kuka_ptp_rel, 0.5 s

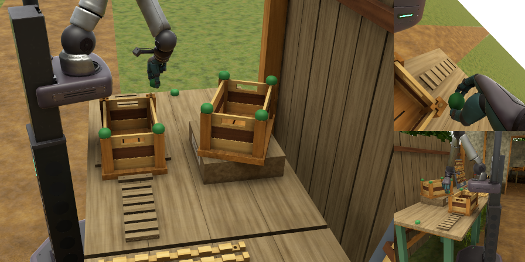R joints -16 34 -34 129 -111 -61 21, 345 40 214, 1 0 -100, 6 100 0, 34, tips 16 21 125, 24 69 125, 6 69 125, -10 43 56, -22 42 51. Torso joints 822. Base. Camera -212 -1546 977, 36 78 -51, 91 -42 1

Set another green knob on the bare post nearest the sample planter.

PTP_REL {A1 1.29, A2 0.48, A3 -0.30, A4 0.83, A5 -1.31, A6 -0.82, A7 -2.84}
GRIP(19.0)
SET_thumb({thumb_x -1.0, thumb_y -0.1, thumb_z -0.7})
